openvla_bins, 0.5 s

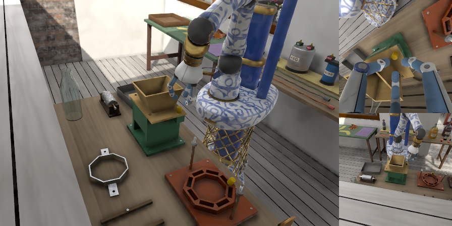R 46 -55 873, -17 70 69, -52 53 -67, 29, tips 0 -23 146, 20 11 146, -20 11 146. Camera 663, 6 -83 -55

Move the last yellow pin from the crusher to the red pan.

120 153 155 128 128 128 40 128 133 128 126 126 128 131 126 128
